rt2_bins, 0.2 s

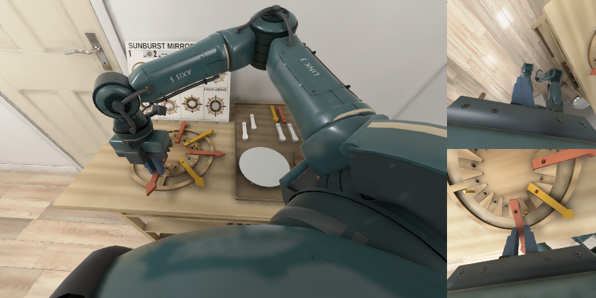R 394 -52 863, 0 0 -100, -65 -76 0, 13. L 328 247 975, -1 -1 -100, -3 -100 1, 0. Base. Head -37 46. Camera 94 -49 1189, 56 -42 -72, -61 -80 0

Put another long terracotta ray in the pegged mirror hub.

0 128 128 121 128 128 128 255 128 128 128 128 128 128 254 128 128 128 128 128
